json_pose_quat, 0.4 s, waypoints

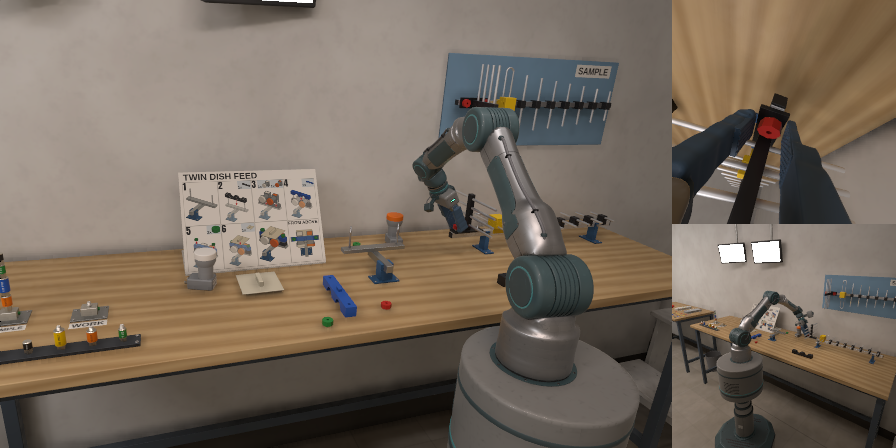R 549 -471 97, -18 -50 -85, 94 -33 0, 36. Base. Camera -313 943 631, 67 -67 -33, -69 -72 5
{"arm": {"position": [0.549, -0.471, 0.097], "rotation": [0.160, 0.783, 0.556, -0.226], "gripper": 0.036}, "base": [0.000, 0.000, 0.000]}

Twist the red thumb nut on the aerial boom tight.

{"arm": {"position": [0.542, -0.456, 0.101], "rotation": [0.230, 0.548, 0.789, -0.157]}, "base": [0.000, 0.000, 0.001]}
